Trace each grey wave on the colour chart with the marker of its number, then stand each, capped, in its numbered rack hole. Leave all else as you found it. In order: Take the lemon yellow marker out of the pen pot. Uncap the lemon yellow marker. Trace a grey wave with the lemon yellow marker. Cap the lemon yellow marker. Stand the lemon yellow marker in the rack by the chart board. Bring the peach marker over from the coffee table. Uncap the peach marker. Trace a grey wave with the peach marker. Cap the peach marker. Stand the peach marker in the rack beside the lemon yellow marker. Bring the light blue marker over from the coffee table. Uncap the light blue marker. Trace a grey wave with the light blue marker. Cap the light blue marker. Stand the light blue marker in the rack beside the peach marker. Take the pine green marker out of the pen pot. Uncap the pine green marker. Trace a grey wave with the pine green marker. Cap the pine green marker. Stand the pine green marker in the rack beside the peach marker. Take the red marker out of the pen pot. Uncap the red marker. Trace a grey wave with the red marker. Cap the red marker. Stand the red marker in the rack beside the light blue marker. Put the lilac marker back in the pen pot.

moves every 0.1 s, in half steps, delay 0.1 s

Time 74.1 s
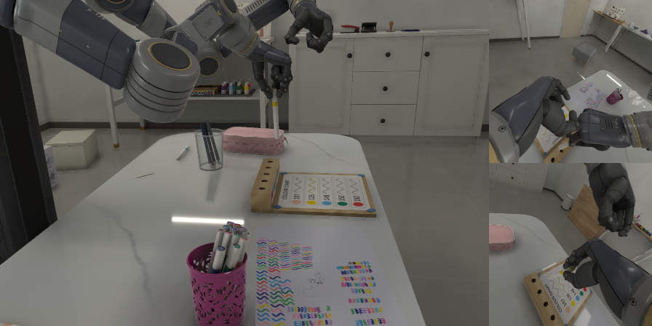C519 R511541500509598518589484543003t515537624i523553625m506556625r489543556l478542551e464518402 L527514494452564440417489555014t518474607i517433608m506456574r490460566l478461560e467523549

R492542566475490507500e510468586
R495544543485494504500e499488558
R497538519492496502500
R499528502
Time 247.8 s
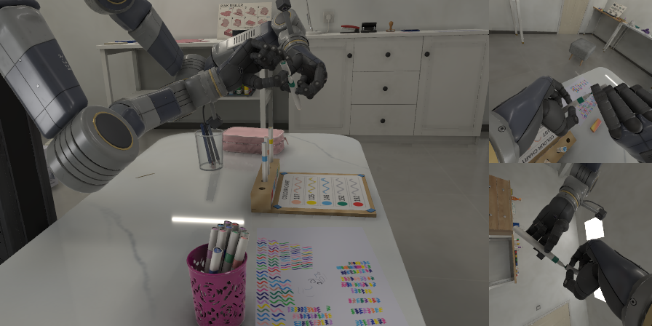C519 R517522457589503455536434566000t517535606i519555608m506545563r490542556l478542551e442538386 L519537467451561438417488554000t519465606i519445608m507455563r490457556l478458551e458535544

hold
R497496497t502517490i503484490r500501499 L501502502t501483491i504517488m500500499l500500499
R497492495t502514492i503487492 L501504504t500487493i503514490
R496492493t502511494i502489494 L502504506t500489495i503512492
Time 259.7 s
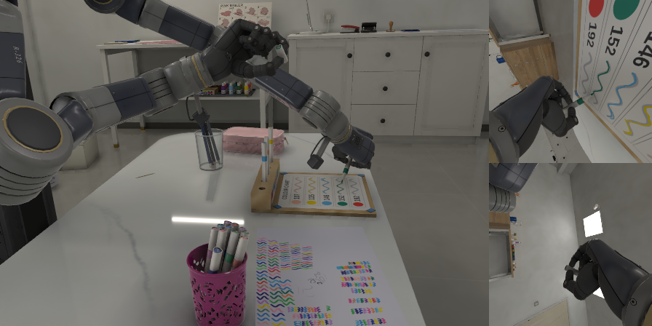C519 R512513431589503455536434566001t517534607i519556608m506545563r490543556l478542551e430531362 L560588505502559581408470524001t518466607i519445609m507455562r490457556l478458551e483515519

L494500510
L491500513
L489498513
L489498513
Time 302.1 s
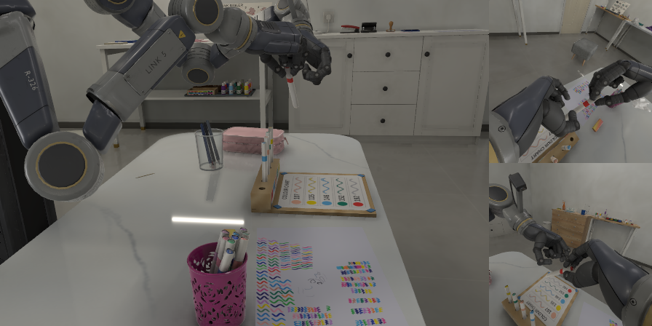C519 R515522459527577558592461509005t515537624i524556625m506557625r490543556l478542551e432545388 L522530470452564440416487553014t517473606i517433607m506457574r490460566l478462559e463527549

L482512486509494504500
L484514486
L488512485
L491510488
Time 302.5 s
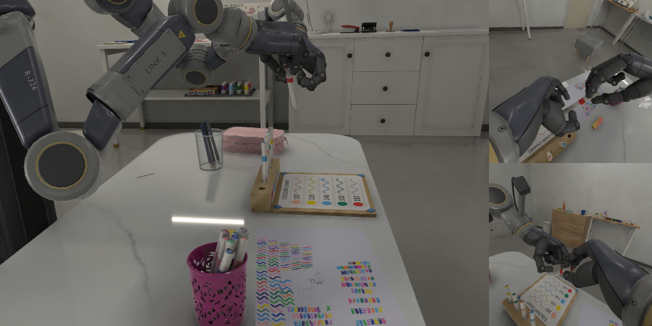C519 R515522459527577558592461509005t515537624i524556625m506557625r490543556l478542551e432545388 L519533468453566442415482549014t517473606i517433607m506457574r490460566l478462559e461528549

L492508492
hold
L498500499
Lt500496500i500504500
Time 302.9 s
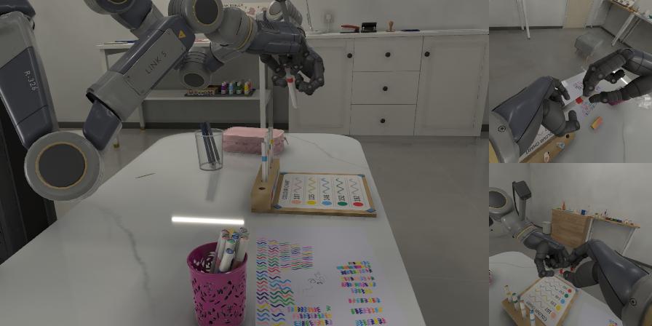C519 R515522459527577558592461509005t515537624i524556625m506557625r490543556l478542551e432545388 L518535466453566442415482549014t517473606i517433607m506457574r490460566l478462559e460530549

Lt500495500
Li500505500
Li500505500
hold
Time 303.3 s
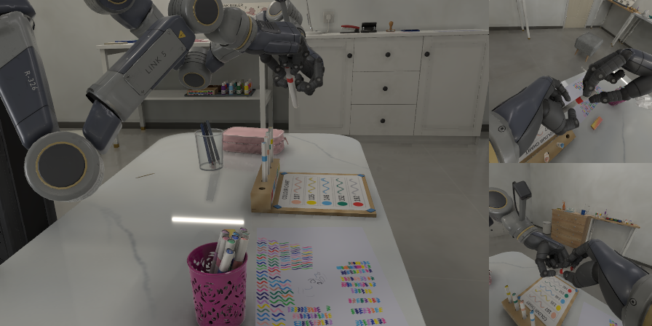C519 R515522459527577558592461509005t515537624i524556625m506557625r490543556l478542551e432545388 L518535466453566442415482549008t517469606i518436607m506457574r490460566l478462559e461530548

Lt500499500i500505500
Lt500498500i500505500
Lt500497500i500505500
Lt500496500i500505500
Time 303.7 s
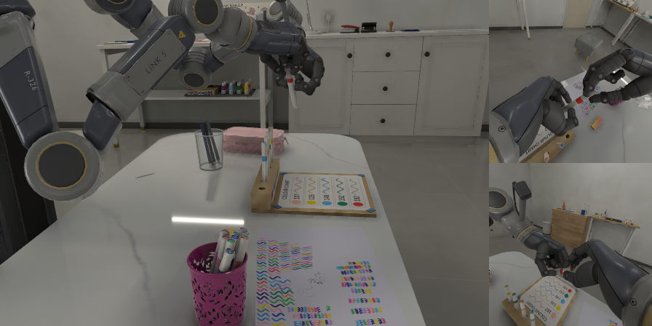C519 R515522459527577558592461509005t515537624i524556625m506557625r490543556l478542551e432545388 L518535466453566442415482549003t517467606i518443608m506457574r490460566l478462559e461530548

Lt500500499i500501499
Lt501497498i501504497m500500498r500500498l501499499
Rt500507498m500494498 Lt501494496i501506495m500500497r500500497l501499497
Lm500500497
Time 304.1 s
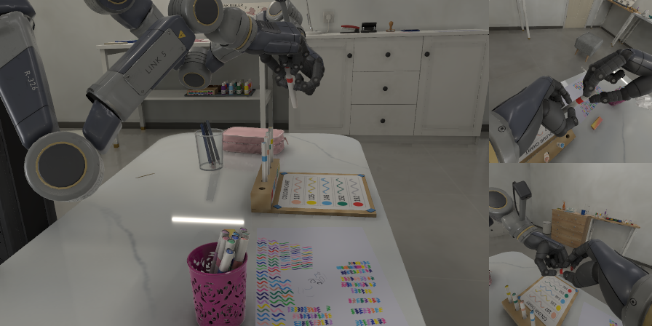C519 R515522459527577558592461509005t515537624i524556625m506557625r490543556l478542551e432545388 L518535466453566442415482549001t517466606i519444607m506457573r490460565l479461558e461530548

Lt501493497i502507497m500500497r500500497l501500497
Lt501493497m500500497r500500497
Lm500500497l500500498
Li500508496m500500497r500500497l500500498
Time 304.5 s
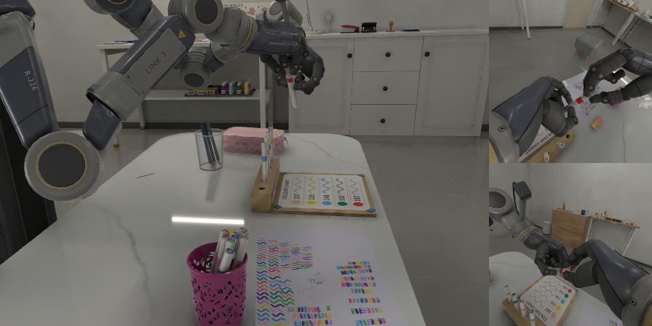C519 R515522459527577558592461509005t515537624i524556625m507557626r490543556l478542551e432545388 L518535466453566442415482549000t518465606i520444608m507457569r490460561l479461555e460530548

hold
Lm500500497r500499497l500499498
Rt500505498i499499500m499496498
Rt500502499i500499500m500499499 Lt500494497i501506496m500499497
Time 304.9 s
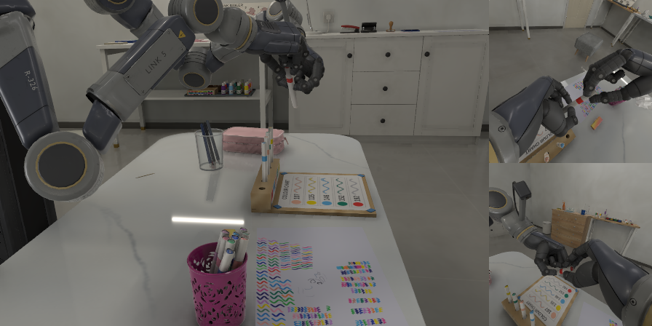C519 R515522459527577558592461509005t515537624i524556625m507557626r490543556l478542551e432545388 L518535466453566442415482549000t518465606i519444608m507457565r490459558l479460553e460530548

Rt500499500i500501500m500501500 Lt500495498i501506497r500499499l500499499
Rt500498500i500502500m500502500 Li501505497
Rt500497500i500504500m500503500 Lt501496498m500499499l500499499
Rt500496500i500505500m500505500 Lr499499499
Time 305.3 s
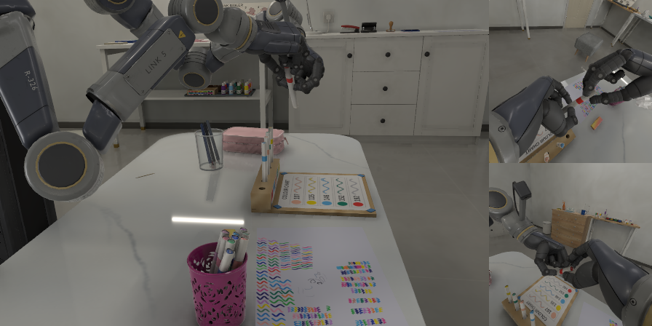C519 R515522459527577558592461509008t515535624i524557625m506558626r490543556l478542551e432545388 L518535466453566442415483549000t517465606i519444608m507456563r490458557l478459551e460530548

Rt500494500i500506500m500506500r500498504l501498502
Rr500499504l500499503
Rr500498507l501498506 Lt500496499m500500501
Rt500499500
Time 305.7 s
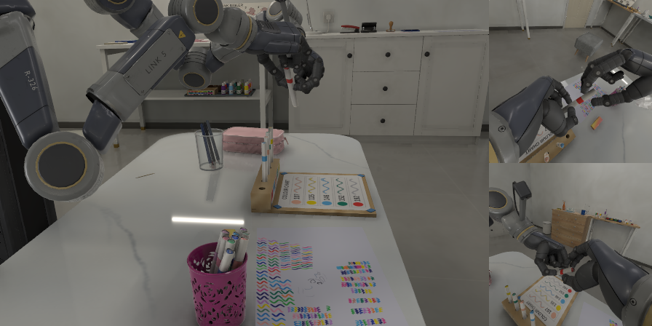C519 R515522459527577558592461509020t515529624i524564625m506564625r490541559l478540554e432545388 L518535466453566442415482549001t518466606i519444608m507455563r490458556l478458551e461530548

R498498499t500497500i500504500m500504500r500500504l500500503 Ll501500501
R494490493t500491500i500510500m500509500r500500502l500500502 Lr500500501
R492480484r500500502l500500502
R487468474
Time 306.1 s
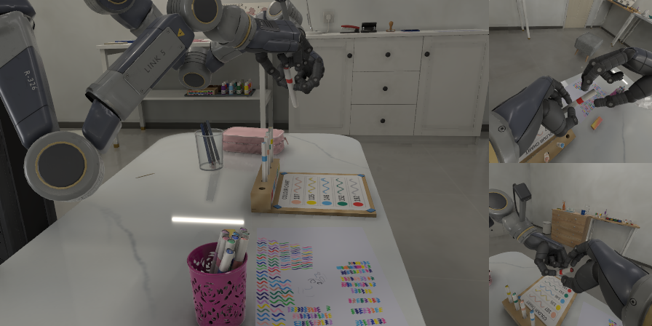C519 R514521458526577558592461509032t515524624i524570625m506571625r490541564l478540558e432545387 L518535466453566442415482549001t517466606i519444608m507455563r490458557l478458552e461530548

R486460471m500502500r500500501
R487464474
R489474482
R493486489
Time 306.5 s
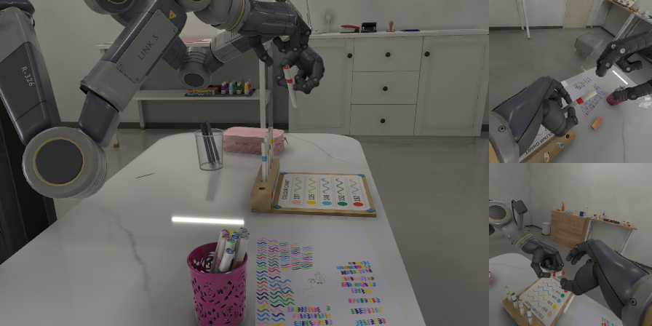C519 R512514452527577558592461509039t515520624i524574625m506574626r490541566l478539559e434543385 L518535466453566442415482549001t517466606i519444608m507455563r490458557l479458552e461530548

R497496497
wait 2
Rt500499500i500502501
Rt500492501i499510502m499490495
Rt499481501i495521501m498478479
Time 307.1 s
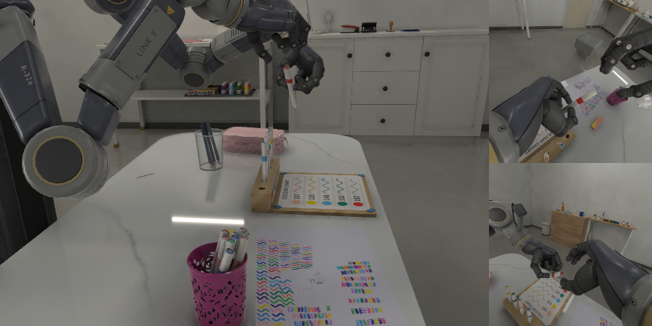C519 R511513452527577558592461509040t515520624i524574625m506574626r490541566l478539559e434543384 L518535466453566442415482549001t517466606i519444608m507455563r490458557l479458552e461530548

Rt500473500i493525499m499472461
Rt500476498i494521497m501481457
Ri496511497m501493472
hold
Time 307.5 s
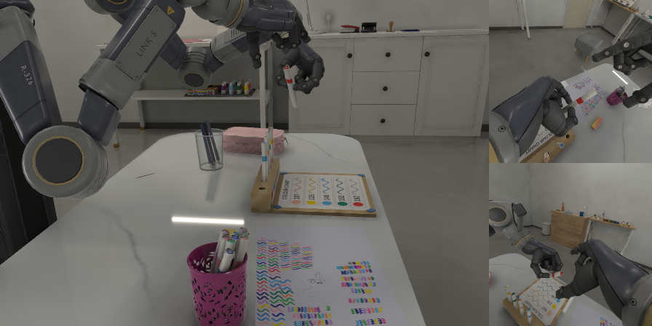C519 R511513452527577558592461509061t515497625i518599626m505547595r490541566l478539559e434543384 L518535466453566442415482549001t517466606i519444608m507455563r490458557l479458552e461530548

Rm500500496
hold
Rt500504501i499498500
R496498501497500497500t500514501i499490501
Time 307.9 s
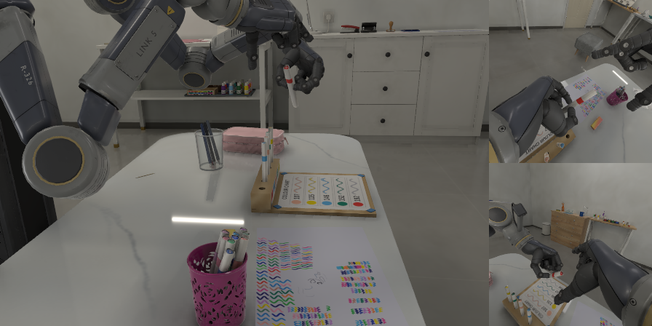C519 R511513452527577558592461509071t515488623i516604624m506544574r490541566l478539559e434543384 L518535466453566442415482549001t517466606i519444608m507455563r490458557l479458552e461530548

R495498505492502492500t500515500i499488501
R492500510484504488500t500513496e504498499
R487500514477508481500t500510491i500491491
R485498514474508478500t501512484i501491487 L498500501498500499500
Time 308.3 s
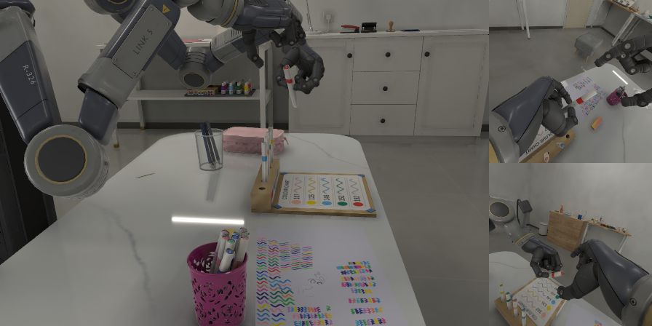C519 R511513453534579551589456511047t515505622i515590626m506544574r490541566l478539559e435542384 L518535466453566442415482549001t517466606i519444608m507455563r490458557l479458552e461530548

R484498519471508476500t501510486i501489483
R486502518471508475500t501511491i501490489 L499498498
R486502518471508476500t501510497i502490495 L499498498498502501500
R486502516471510476500t500505499i501491499
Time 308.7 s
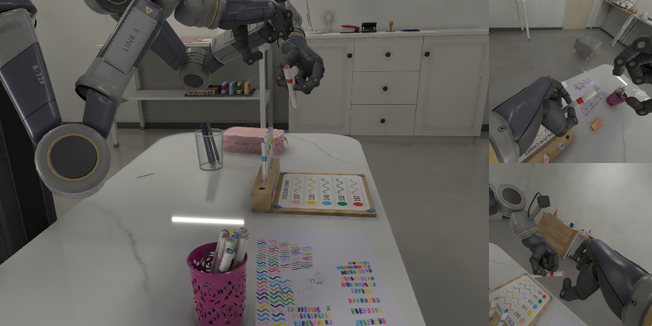C519 R509513456551580530580443517026t516519607i516575608m506544574r490541566l478539559e435543387 L518535466453565441415484550001t517466606i519444608m507455563r490458557l479458552e460530548

R486502518471510475500i501495500 L498500499498502499500
R486502518471508475500i500497500
R486504516471508476500e504500509
R489506513471510476500t501503500 L500498500
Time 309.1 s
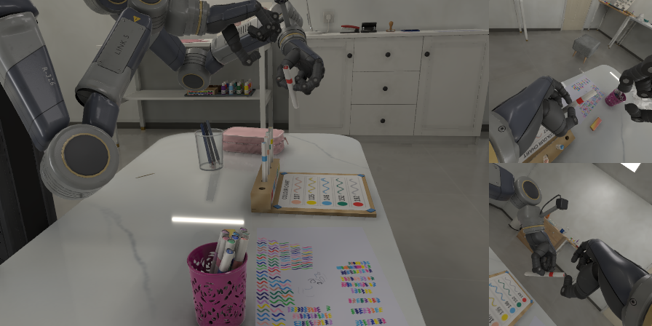C519 R506514459567574509570433526019t516523606i517569608m506544574r490541566l478539559e435545391 L518535466452565440415485551001t517466606i519444608m507455563r490458557l479458552e460531548

R495508512471510475500t500501500i500498499 L500498500498500499500
R499512511469508475500i500499500 L499500498
R501514510469508477500t500500499i500499500
R504516507471508476500t501503499i501497499m500500498r500500499l501500499 L499498498500502500500
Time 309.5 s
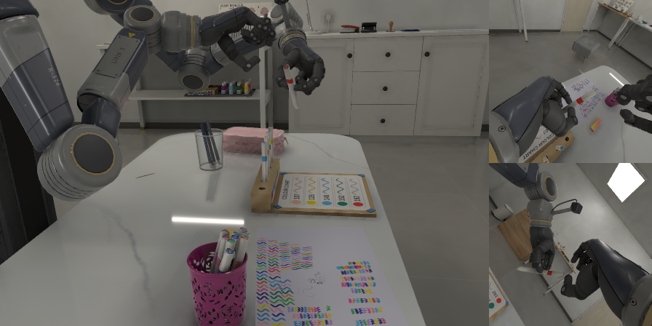C519 R506516461579560488559429537017t517524606i517568608m506544574r490541566l478539559e435545392 L518535466453564440415486551001t517466606i519444608m507455563r490458557l479458552e460531548

R506516507471508475500t501500500i500499500m501500500r500500501l501500500 L499498498498502499500
R505518505471510475500t500502500i500498499m501500500r500500499e501496496
R505518505471510476500t500501501i500502501m500500501r500500501
R505516505471508476500
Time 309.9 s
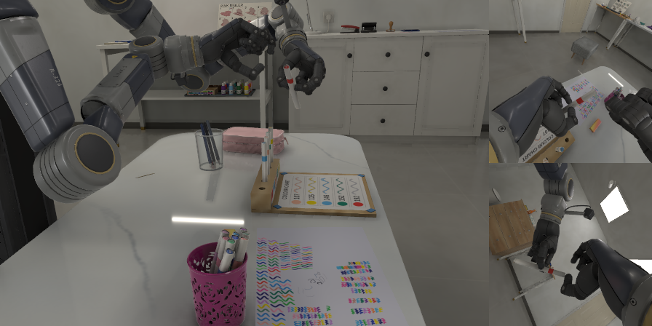C519 R508519462587539471549428550014t517526606i517566607m507544573r490541565l479539559e434546392 L518535466452564439416487552001t517466606i519444608m507455563r490458557l479458552e460531547

R505518505471508476500 L498500501
R507518504473508476500m500500501
R507516504473508476500
R505512503477506481500
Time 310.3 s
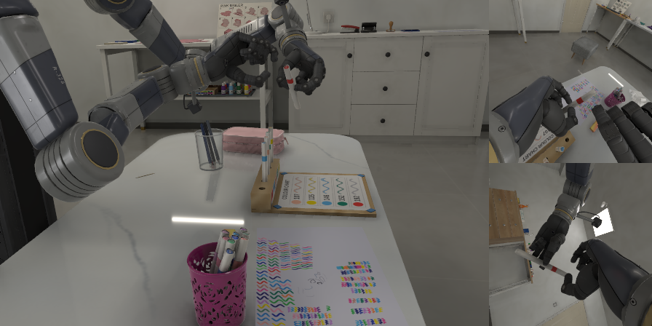C519 R510522463590515459539432562014t517527607i518568608m506544574r490540566l479539559e435545391 L518535466452564439416487552001t517466606i519444608m507455563r490458557l479458552e459531548

R502508501484504488500
R500504500492502494500
R498502501
hold
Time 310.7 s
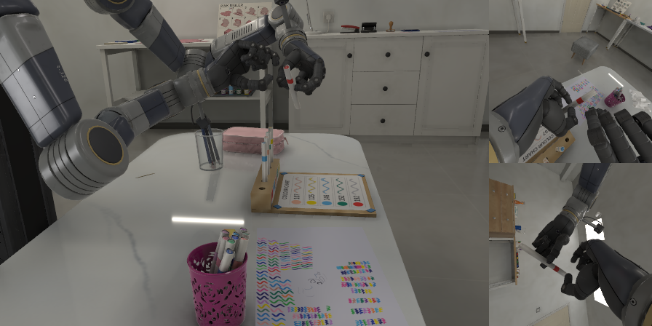C519 R510523464590503456536436568014t517527607i518568608m506544575r490540566l479539559e437544391 L518535466452564439416487552001t517466606i519444608m507455563r490458557l479458552e459531548

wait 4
R503500495502500499500
R510500491506500498500
R517500487506500498500
R519502485506498500500
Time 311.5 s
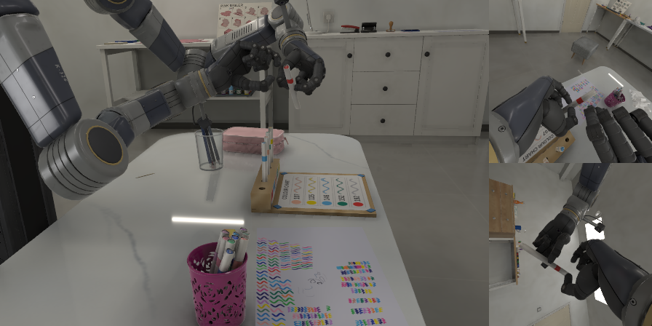C519 R512524463590504456536435567014t517527607i518568608m506544575r490540566l479539559e437543391 L518535466452564439416487552001t517466606i519444608m507455563r490458557l479458552e459531548

R521502484
R519500487
R514500492
R511500493
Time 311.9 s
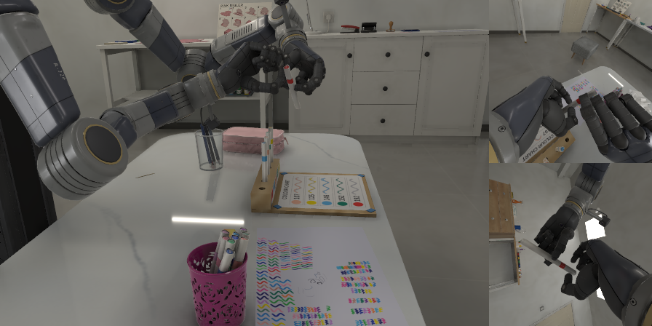C519 R516524460590505457535433565014t517527607i518568608m506544575r490540566l479539559e438543389 L518535466452564439416487552001t517466606i519444608m507455563r490458557l479458552e459531548

hold
R499498498
Rt500504500i500495500
Rt500505500
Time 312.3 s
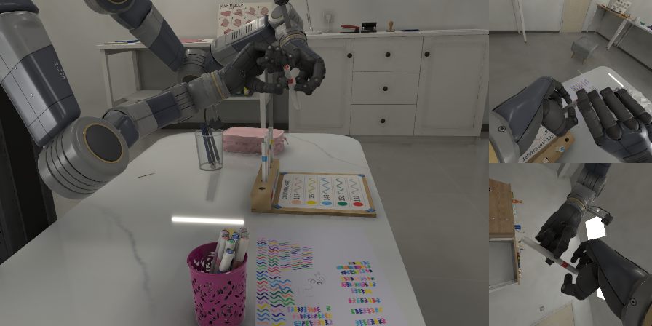C519 R518524459590505457535433565014t517527607i518568608m506544575r490540566l479539559e438542389 L518535466452564439416487552001t517466606i519444608m507455563r490458557l479458552e459531548

Ri500494500
Ri500494500
Ri500494500
Rt500501500i501494500
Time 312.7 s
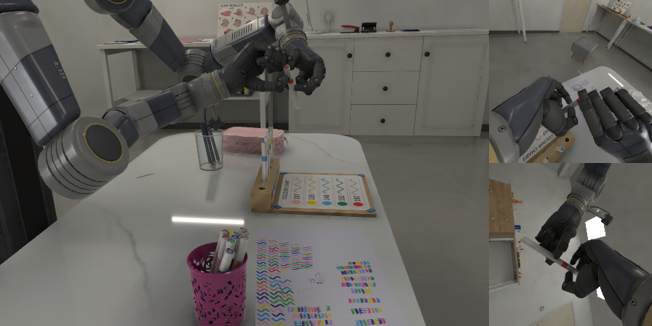C519 R518524459590505457535433565006t517531607i518561608m506544574r490540566l479539559e438542389 L518535466452564439416487552001t517466606i519444608m507455563r490458557l479458552e459531548

Rt500503500i501494500
Rt500504499i501494499
Rt500501499i500498498
Rt501503497i501496496m500500498r500500498l500500499
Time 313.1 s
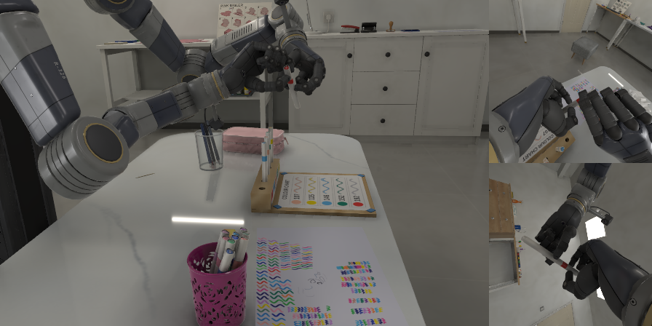C519 R518524459590505457535433565002t517533607i519556609m506544574r490540566l479539559e438542389 L518535466452564439416487552001t517466607i519444608m507455563r490458557l479458552e459531548

Rt501507496i501493495m500500497r500500497l500500497
Rm500500497
Rt501507497i502492496m500500497r500500497
Rm500500497r500500497l501500498
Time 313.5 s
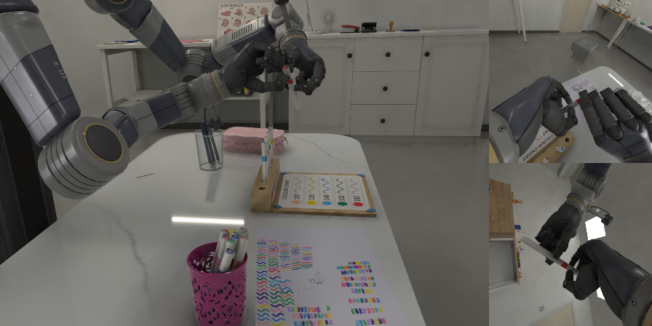C519 R518524459590505457535433565001t518534606i519556608m506544572r490540564l479540557e438542389 L518535466452564439416487552001t517466607i519444608m507455563r490458557l479458552e459531548

Rm500500497l501501498
Rm500500497r500500497l500501498
hold
Rm500500497r500501497l500500498
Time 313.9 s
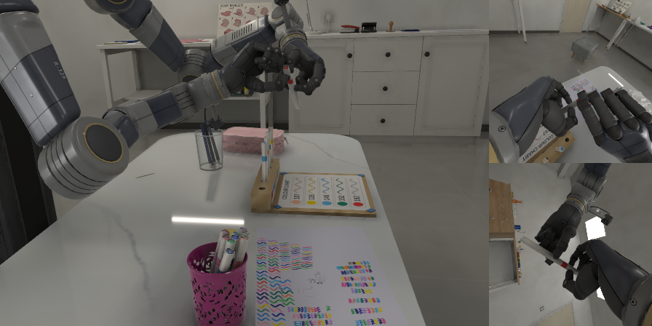C519 R518524459590505457535433565000t518534606i520556608m506544568r490540560l479540555e438542389 L518535466452564439416487552001t517466607i519444608m507455563r490458557l479458552e459531548

hold
Rt501509496i501489495m500500497l500501498 Lt501494497i501506496m500501502
Rt501515492i502484490m500501498r499501499 Lt502488493i503512492r500500501l500501501
Rt502520488i502480485 Lt503481488i504518487
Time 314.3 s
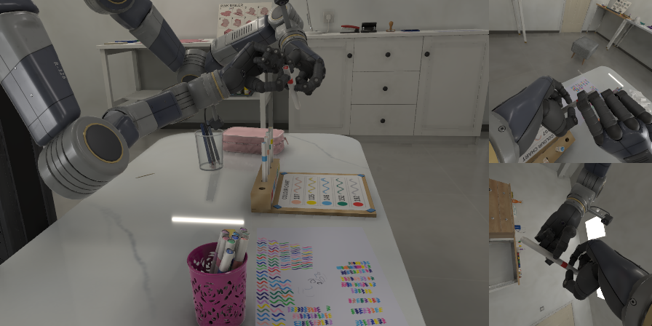C519 R518524459590505457535433565000t518534606i521555608m506544565r490541558l479541553e438542389 L518535466452564439416487552001t517466606i519444608m507455564r490458557l479458552e459531547

R497498497m500501499r500501499 L501500502t503479487i505519485m500500499r500500499l500500499
R497494495t503521488i504480485r500501499l500500499 L501504504i505520485m500499498r500499498
R496490493 L502506506
R496486491e504496493 L502508508
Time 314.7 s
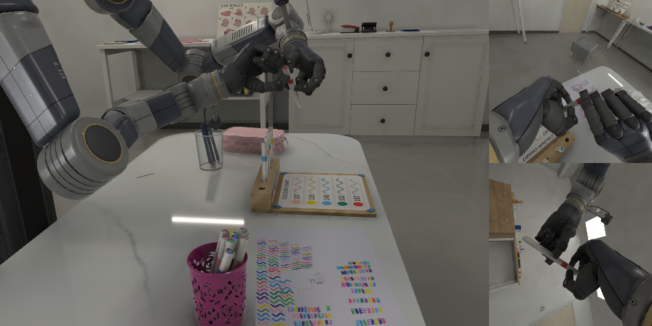C519 R518524459590506457535433565000t518535606i519555608m506545563r490542557l478542552e438542388 L518535466452564439416487553000t518464606i519445608m507456564r490458557l478459552e459532547

R495484489 L503510510
R495484489 L505512511
L499504502
hold
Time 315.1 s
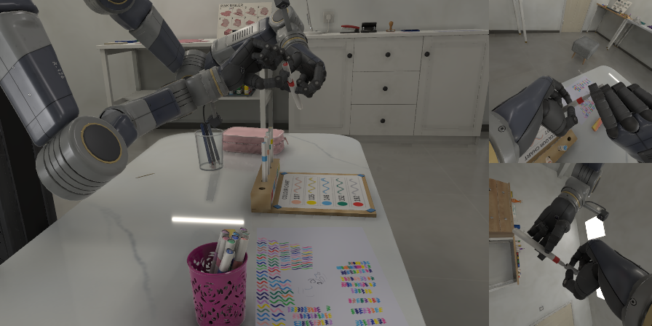C519 R517522457590505457535433565000t518535606i519555608m506545563r490543556l478541551e438542387 L519537468452564439416487552000t518465606i519445608m507455563r490457556l478459551e459532548

R498498499
hold
hold
hold
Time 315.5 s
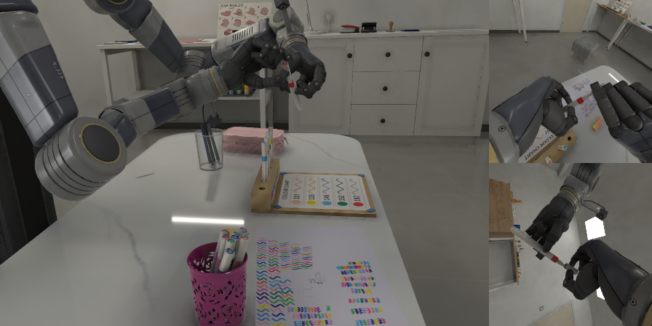C519 R517522457590505457535433565000t518535606i519555608m506545563r490543556l478541551e438542387 L519537468452564439416487552000t518465606i519445608m507455563r490457556l478459551e459532548

R497496497t501516491i504483489m500500499r500501499 L501502502t502483491i504517488m500500499
R497492495t501513493i503486491 L501504504t501487493i503514491
R496492493t501511495i503488493 L499506504t501489495i503512493
R496492493t501509496i503489493 L499506504t500491496i502510494
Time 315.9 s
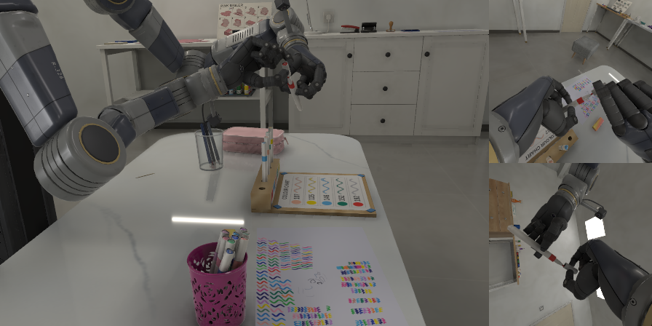C519 R517522457590505457535433565000t518535606i519555608m506545563r490543556l478541551e438542386 L519537468452564439416487552000t518465606i519445608m507455563r490457556l478459551e458532548

Rt501508497i502490494 Lt501492496
Rt501508497i502491495 Li502509494
Rt501507497 L500498500t501493497i502508495
Ri502492495 Lt501494497
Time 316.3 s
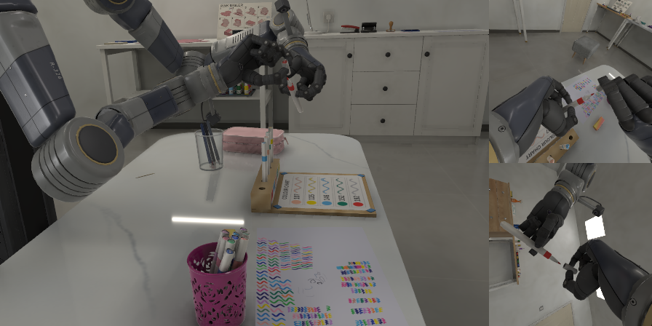C519 R517521456590505457535433565001t518534607i519555609m506545562r490543556l478541551e437542386 L519539469452564439416487552000t517465606i519445608m507455562r490457556l478459551e458533548

Rt500507497
Ri501492496 Li501507495
Lt500494498
Rt501506497i500493496
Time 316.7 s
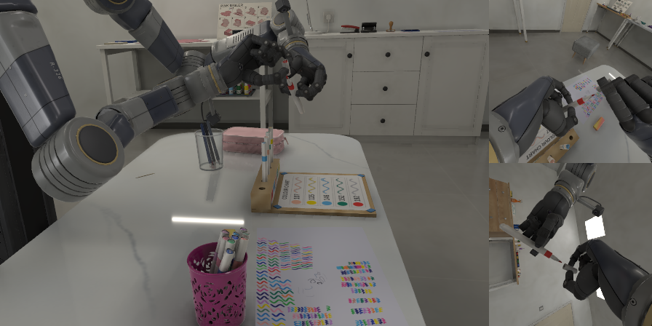C519 R517521456590505457535433565001t517534607i520555609m506545562r490543556l478541551e437542386 L520539469452564439416487552000t518465606i520445608m507455562r490457556l478459551e458533548

hold
hold
Lt501494498
hold
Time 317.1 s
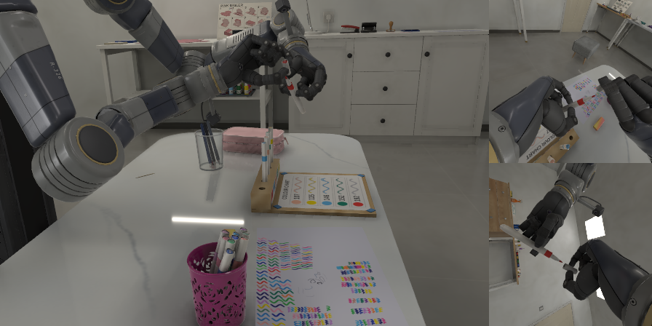C519 R517521456590505457535433565001t517534607i519555609m506545562r490543556l478541551e437542386 L520538469452564439416487552001t517466607i520445608m507455562r490457556l478459551e458533548

hold
R493490487 L503506505504500499500
R487480472 L511514510509500496500
R486476452 L522522513522500490500e519476510
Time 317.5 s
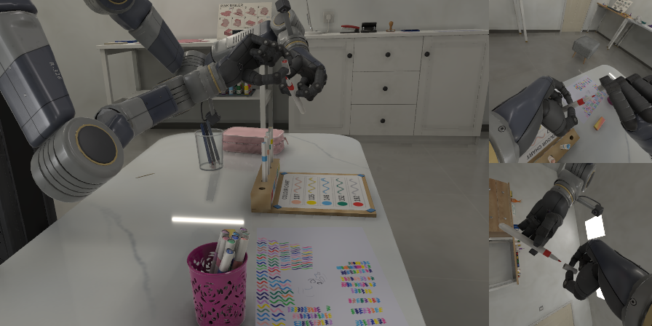C519 R516520455590505457535433565001t517534607i519555609m506545562r490543556l478541551e437542385 L520539470453564440416486552001t517466607i520445608m507455562r490457556l478459551e458532548

R486476431 L532528512533500485500e530464511
R487478419 L538530511541498481500
R490482420e466478432 L540530510544498480500
R492488436e476476446 L540528510546498480500
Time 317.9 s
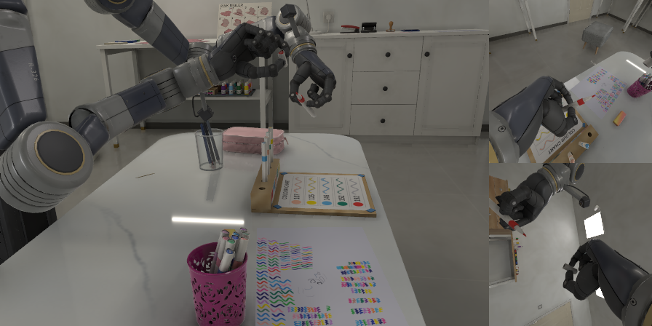C519 R514515441590505457535433565001t517534607i519555609m506545562r490543556l478541551e429540373 L527546473460581456414483548001t517466607i520445608m507455562r490457556l478459551e464526549

R495492456 L540528510546498478500
R496496478 L537530509546498478500
L537532509546498480500
L539532508544498480500
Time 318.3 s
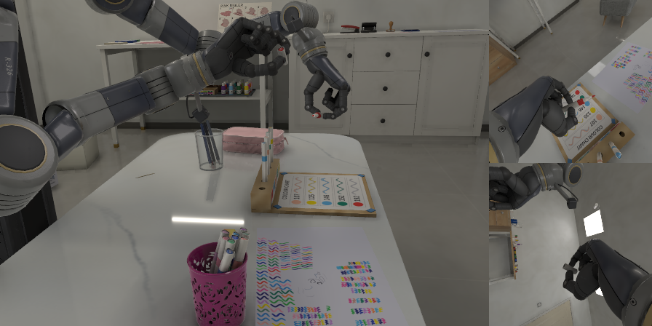C519 R513513431590505457535433565001t517534607i519555609m506545562r490543556l478541551e425536364 L537553477474596488411481541001t517466607i520445608m507455562r490457556l478459551e472518547

L539532508544500478500e533470469
L537534509546500478500e532472463
L538534511546498478500e532478455
L538534511546498480500
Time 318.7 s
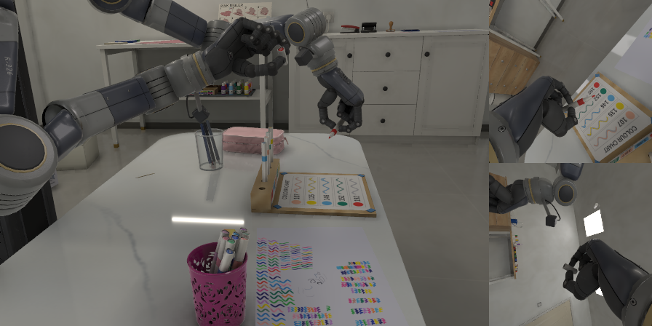C519 R513513431590505457535433565001t517534607i519555609m506545562r490543556l478541551e425536364 L547561480489597522408482534001t517466607i520445608m507455562r490457556l478459551e479512540

L539536508544498480500
L539536508544498478500
L535538509544500478500
L529542509537500484500t502494498i500506496
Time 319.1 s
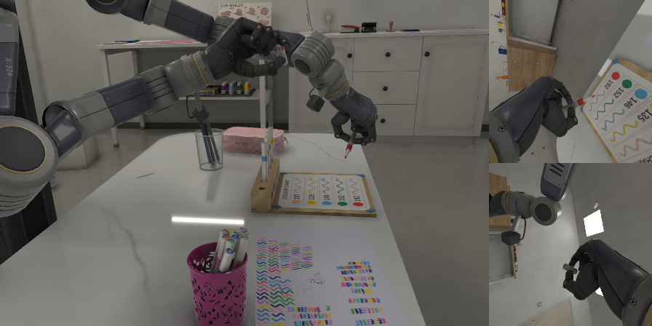C519 R513513431590506457535433565001t517534607i519555609m506545562r490543556l478541551e425536364 L556569484502584554405486527001t517466607i520445608m507455562r490457556l478459551e485509527

R498498501 L522548507526500489500
L510552506514500492500
L501552502
L498542501
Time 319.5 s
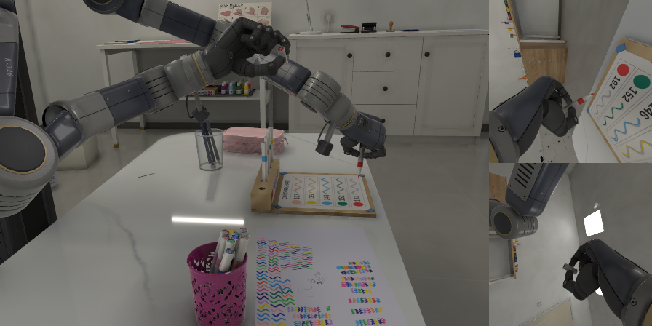C519 R513513431590506457535433565001t517534607i519555609m506545562r490543556l478541551e425536365 L562578486509570570403489524001t518466607i519445608m507455562r490457556l478459551e485513514

L498526501
L498512501500500500500
hold
hold
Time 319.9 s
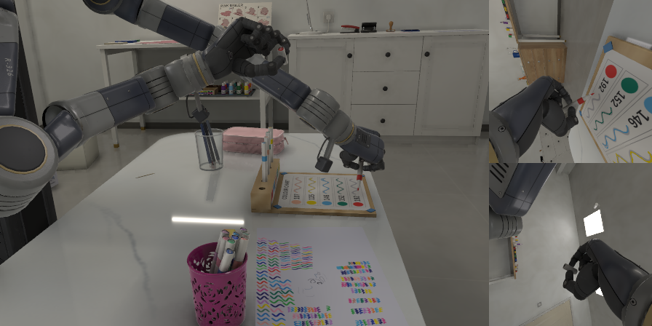C519 R513513431590505457535433565001t517534607i519555609m506545562r490543556l478541551e425536365 L562585486510570571403490524001t518466607i519445608m507455562r490457556l478459551e484515511

hold
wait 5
L499498502
hold
hold
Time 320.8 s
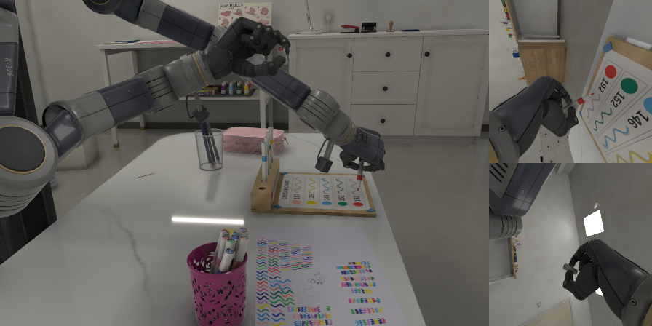C519 R513513431590505457535433565001t517534607i519555609m506545562r490543556l478541551e425536364 L562585486510570571403490524001t518466607i519445608m507455562r490457556l478459551e484515511

hold
L497506503e501496496
L495512505
L496514509
L499512511
